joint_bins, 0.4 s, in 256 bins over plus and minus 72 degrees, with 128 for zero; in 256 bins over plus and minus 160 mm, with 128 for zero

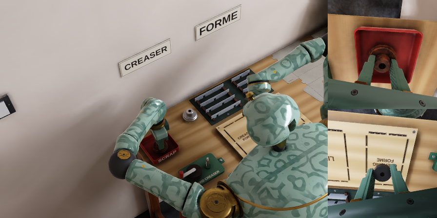R joints 131 42 -110 133 -101 91 -139, 378 -151 121, -1 0 -100, -30 95 0, 30. L joints 112 34 -107 92 125 -92 -17, 555 173 46, -1 -2 -100, 98 -18 -1, 29. Torso joints 224. Base. Camera -413 635 1513, 57 -30 -76, -54 -84 -8

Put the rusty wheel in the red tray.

128 128 128 128 128 128 128 48 127 129 128 128 126 130 127 125 128 128 128 128
